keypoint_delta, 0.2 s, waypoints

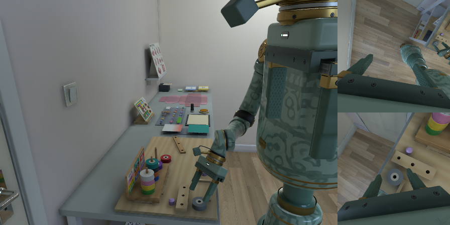R 96 541 714, -45 85 -28, -52 0 85, 68. L 152 111 274, 0 100 0, 1 0 100, 110. Base. Camera 611, -1 31 95, 100 3 0

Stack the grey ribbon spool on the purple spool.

R501507500495499504501499496 L500500500500500501500500501
